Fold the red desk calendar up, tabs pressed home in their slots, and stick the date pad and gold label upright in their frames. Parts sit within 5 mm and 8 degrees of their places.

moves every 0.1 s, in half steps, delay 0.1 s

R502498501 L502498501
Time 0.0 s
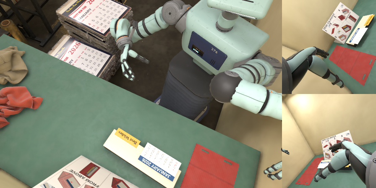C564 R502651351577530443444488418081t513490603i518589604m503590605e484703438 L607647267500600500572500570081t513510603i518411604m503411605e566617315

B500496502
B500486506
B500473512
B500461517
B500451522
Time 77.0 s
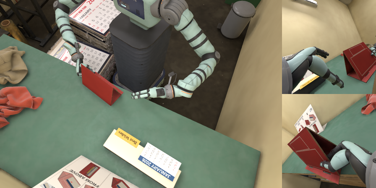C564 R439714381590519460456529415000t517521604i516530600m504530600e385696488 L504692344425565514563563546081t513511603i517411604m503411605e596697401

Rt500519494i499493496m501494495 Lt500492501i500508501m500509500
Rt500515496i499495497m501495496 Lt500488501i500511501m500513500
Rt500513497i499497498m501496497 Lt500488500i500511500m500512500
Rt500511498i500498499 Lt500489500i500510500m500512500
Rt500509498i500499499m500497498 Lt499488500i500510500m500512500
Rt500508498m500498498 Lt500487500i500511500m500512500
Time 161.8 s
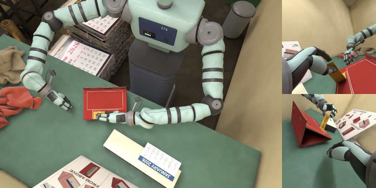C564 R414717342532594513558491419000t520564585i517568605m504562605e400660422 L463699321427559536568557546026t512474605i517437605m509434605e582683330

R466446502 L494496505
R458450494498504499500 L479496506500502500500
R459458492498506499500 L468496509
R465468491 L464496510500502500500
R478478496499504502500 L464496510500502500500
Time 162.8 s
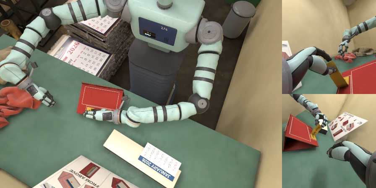C564 R400702340533594511555490417000t520564585i517568605m504562605e401654419 L448698324429558539570557543026t512474605i517437605m509434605e567686332

L465496510500502500500
L465496510498502499500
L466496509498502499500
L466496509500502500500
L465496510
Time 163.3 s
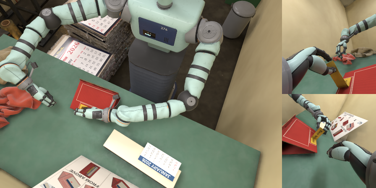C564 R400702340533594511555491417000t520564585i517568605m504562605e401654419 L437699326430559541571557541026t512474605i517437605m509434605e555686335

L465496510500502500500
L466494509
L466496509499502502500
L466496509
L468496509498502499500
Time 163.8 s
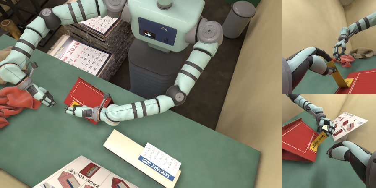C564 R400702340533594511555491417000t520564585i517568605m504562605e401654419 L427699329431558543572557539026t512474605i517437605m509434605e543686342

L479496508
L494496506
hold
hold
hold
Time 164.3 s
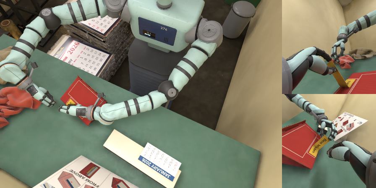C564 R400702340533594511555490417000t520564585i517568605m504562605e401654419 L421699330432559543573557538026t512474605i517437605m509434605e536684346

hold
hold
hold
R502496501
hold
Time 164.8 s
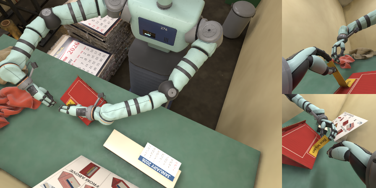C564 R400702340533594511555490417000t520564585i517568605m504562605e401654419 L421699330432559543573557538026t512474605i517437605m509434605e536684346

hold
hold
L514498496498500501500
L522500490493498502500
L525498487491494502500
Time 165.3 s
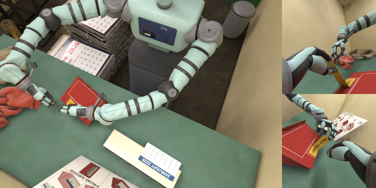C564 R399702340533594511555490417000t520564585i517568605m504562605e401654419 L422699329431559543573557538026t512474605i517437605m509434605e537685346

R507498504 L527500487494490500500
R516502509499504502500 L527500487496488499500
R526504512499506504500 L525502487496490499500
R531504514499506504500 L524502489499490498500
R531506514499508504500 L522506488499490496500e521484479
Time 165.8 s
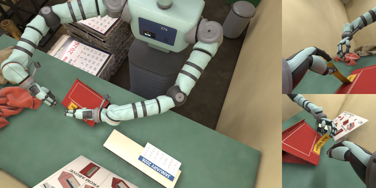C564 R402703341532594510553491416000t520564585i517568605m504562605e400653423 L428700325428561533570559541026t512474605i517437605m509434605e545686340

R531508514499508504500 L521508487499494496500e515486486
R529506513499506502500 L518512489501496496500
R529506513499506502500 L514516489504498495500
R528504513499506502500 L513518491504500493500
R519500508499504502500 L514516494501502496500
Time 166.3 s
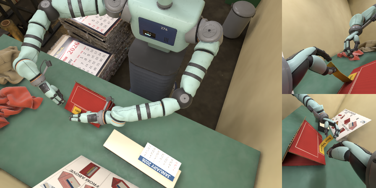C564 R410706344529595507547492412000t520564585i517568605m504562605e397652431 L432705321429564530569556545026t512474605i517437605m509434605e550684337

L518514495497504497500
L522512496492506500500
L523510499487506500500
L516504501
hold
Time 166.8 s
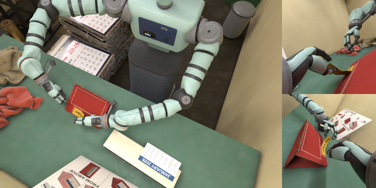C564 R411706345529596506546492411000t520564585i517568605m504562605e397652433 L436709319432567529572556540026t513474605i517437605m509434605e552688337

hold
hold
hold
R516502501 L503496505496504499500
R532508499 L503496505492506498500
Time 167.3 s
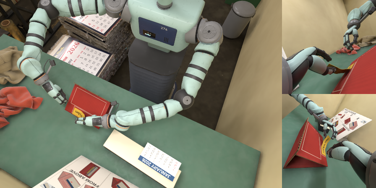C564 R411706345529596507546492411000t520564585i517568605m504562605e397652433 L437710319432567529573556539026t513474605i517437605m509434605e553688337

R536512498500502500500 L503496505492506498500
R535512500 L505498506493506496500
R533510502499502502500 L505498506491506495500
R529510500 L503498505490506497500
R520510504 L503496503492506498500
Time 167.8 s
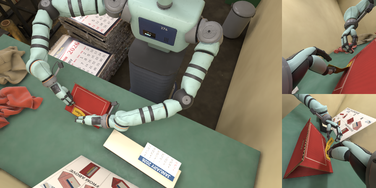C564 R420710345528596506545493411000t520564585i517568605m504562605e397652433 L437710320436572528577557530026t513474605i517437605m509434605e552687337

R510508507 L503498503493506496500
R506508508
R506508506
R506504506
R505500504
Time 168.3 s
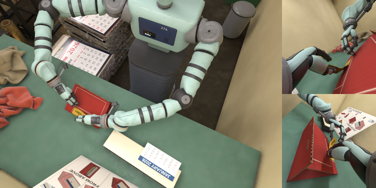C564 R422713346528596506545493411000t520564585i517568605m504562605e397653433 L437711320439575527579556525026t513474605i517437605m509434605e551686337

R504500501
R502502501 L503496503
R501504502m499501501
R503506503500500500500
Ri501497500m499502502
